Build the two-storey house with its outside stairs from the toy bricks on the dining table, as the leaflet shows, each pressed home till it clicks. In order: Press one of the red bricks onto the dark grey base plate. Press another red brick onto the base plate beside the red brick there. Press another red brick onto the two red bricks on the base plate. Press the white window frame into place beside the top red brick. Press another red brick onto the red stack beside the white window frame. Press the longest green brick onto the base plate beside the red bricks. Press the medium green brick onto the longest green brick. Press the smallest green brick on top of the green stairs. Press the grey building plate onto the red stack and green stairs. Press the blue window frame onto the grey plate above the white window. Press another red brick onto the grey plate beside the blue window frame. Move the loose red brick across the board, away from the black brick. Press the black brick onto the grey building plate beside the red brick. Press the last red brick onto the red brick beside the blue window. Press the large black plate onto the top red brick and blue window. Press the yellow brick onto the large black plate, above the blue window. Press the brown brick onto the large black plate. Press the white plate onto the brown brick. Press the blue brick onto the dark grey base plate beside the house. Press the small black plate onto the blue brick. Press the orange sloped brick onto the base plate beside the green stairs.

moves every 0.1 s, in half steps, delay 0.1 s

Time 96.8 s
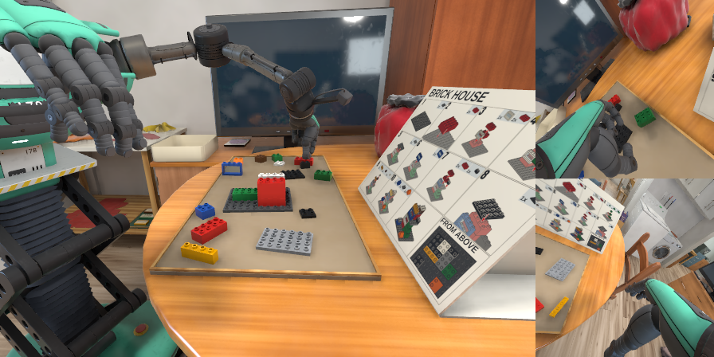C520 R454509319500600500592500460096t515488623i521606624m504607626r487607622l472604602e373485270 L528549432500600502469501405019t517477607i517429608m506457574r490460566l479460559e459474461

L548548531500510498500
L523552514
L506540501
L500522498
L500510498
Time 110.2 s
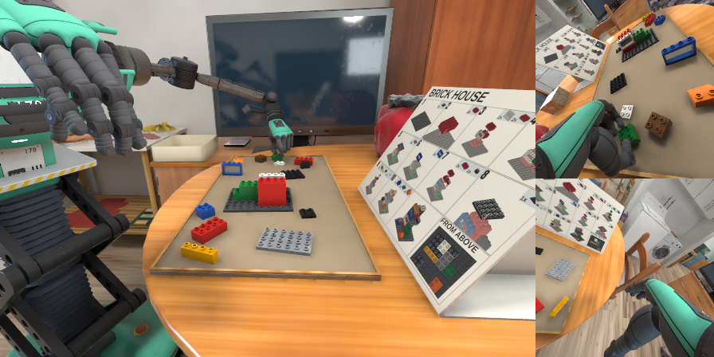C520 R454509319500600500592500460096t515488623i521606624m504607626r487607622l472604602e373484270 L504564491501600499463502593011t517471606i517434608m506456574r490460566l479461560e421489506

hold
Li501504499m500500497r500500497l501500497
L500482500t500497500i500503500m500500497r500500497
L500446498t500497500i500503500m500500497r500500497l500500498
L499414487500502500500t500496499i500504499m500500497r500500497l500500498
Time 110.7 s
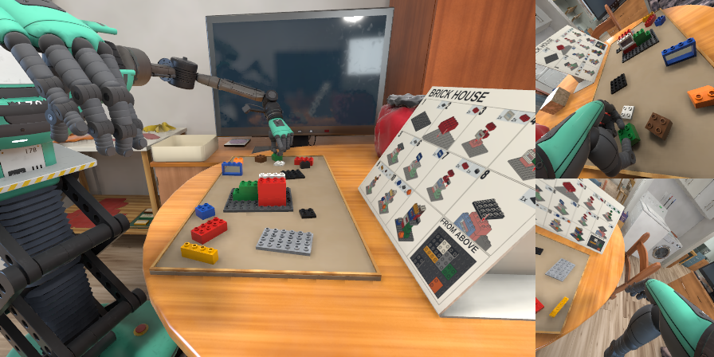C520 R454509319500600500592500460096t515488623i521606624m504607626r487607622l472604602e373484270 L505562491501600499463501593008t517470606i518437607m506456569r490460561l479461556e421490506

L493396471500504500500t501495498i501505498m500500497r500500497l500499498
L487406445500508502500m500500497l500499498
L484432418500510502500i501506498m500500497r500499498l500499498
L479462396500512502500t500495498
L475484386500514500500m500499498l500499499
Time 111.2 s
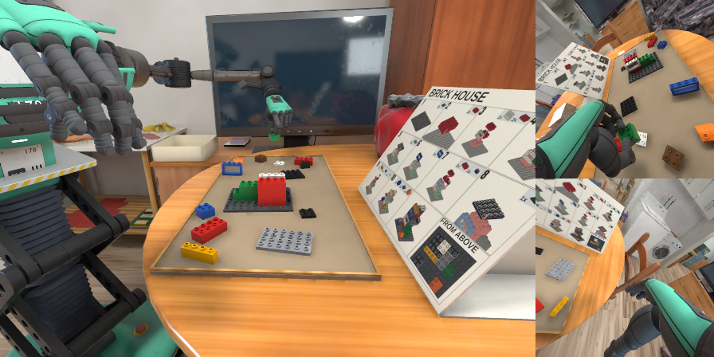C520 R454509319500600500592500460096t515488623i521606624m504607626r487607622l472604602e373484270 L502541478501600499468501595007t518469606i518438607m506456564r491459558l479460552e415490508

L474496382498516500500r499499499l500499499
L474500382498516500500
L474500382498514501500
L476498383498514500500r500498499
L476500383498514500500
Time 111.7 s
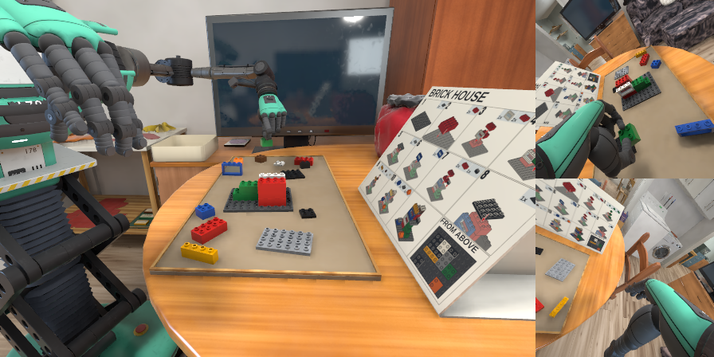C520 R454509319500600500592500460096t515488623i521606624m504607626r487607622l472604602e373484270 L495540449500600499481501598007t518469607i518438608m506455563r490458556l478459551e417489507

L474500382498514500500
L474500382500516500500
L474500382500516500500
L476504384498514500500
L475512386498512500500e560476457
